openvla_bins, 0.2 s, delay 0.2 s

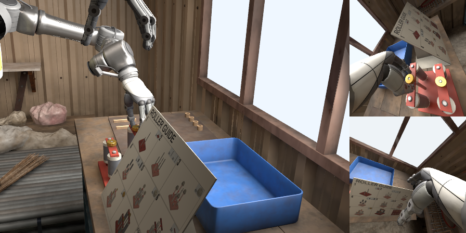R -113 -150 709, -4 94 34, 100 6 -6, 104, tips 9 -10 133, 25 112 135, 7 113 135, -11 113 131. L -116 29 1118, -4 94 33, -72 -26 65, 31, tips 15 -27 134, 25 -75 136, 7 -74 135, -11 -44 70. Base. Camera 569, 4 -94 -33

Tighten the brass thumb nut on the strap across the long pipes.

128 128 128 128 128 128 255 128 128 128 128 128 128 128 128 128 128 128 128 128 128 128 131 57 103 52 129 125 128 128 132 128 128 131 128 128 128 128 128 128 128
